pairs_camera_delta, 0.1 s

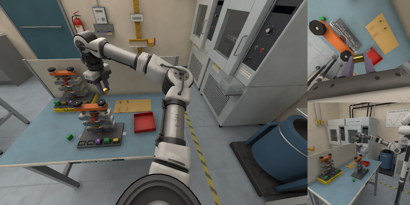R -250 -63 573, -1 71 70, 39 -64 66, 29. Base. Camera 645, 0 -72 -69

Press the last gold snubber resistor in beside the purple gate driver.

position x=-21 y=+12 z=-23 rotation rx=+0.0 ry=-13.8 rz=-13.8 grip=-12 | base forward=+0 left=+0 turn_left=+0.0
